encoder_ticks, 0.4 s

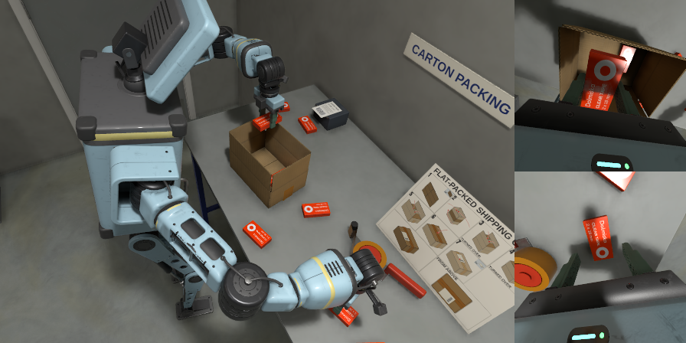R joints 85 67 -85 72 87 -79 67, 470 -551 86, 0 0 -100, -88 -47 0, 74. L joints 102 25 -81 102 93 -99 98, 425 74 249, 0 0 -100, 34 -94 0, 49. Torso joints 505. Base. Camera 100 -817 1066, 20 62 -76, 96 -29 2
3011,2812,1080,2870,3038,1154,2812,74,3205,2329,1126,3207,3106,924,3159,49,505,0,0,2048

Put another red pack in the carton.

3004,2810,1080,2854,3042,1164,2809,74,3206,2329,1126,3206,3106,923,3159,48,505,0,0,2048
